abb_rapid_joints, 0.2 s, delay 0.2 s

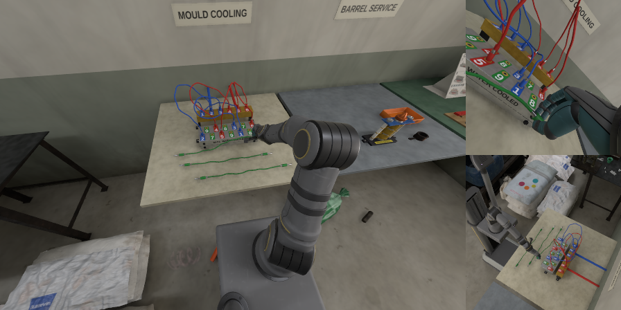R joints 27 23 21 115 27 -8 -31, 568 -52 101, 24 1 -97, 96 -15 23, 9, tips 12 29 103, 20 50 105, 5 50 104. Torso joints 559. Base. Head -9 52. Camera 13 146 675, 62 -9 -78, -15 -99 0
MoveAbsJ [26.6,22.8,20.6,115.1,27.5,-8.0,-30.9], vmax, fine, tool0;
g_MoveTo 8.5;
Set_thumb [12.5,29.0,103.4];
Set_index [19.7,50.2,104.8];
Set_middle [5.3,50.1,103.8];
Set_torso [559.1];
Set_base [0.0,0.0,0.0];
Set_head [-8.5,51.5];

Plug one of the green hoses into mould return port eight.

MoveAbsJ [36.4,20.7,36.5,124.6,25.4,-23.1,-10.7], vmax, fine, tool0;
g_MoveTo 0.0;
Set_thumb [14.5,43.0,98.4];
Set_index [19.1,43.0,101.9];
Set_middle [4.9,44.4,101.1];
Set_base [0.1,0.1,0.0];
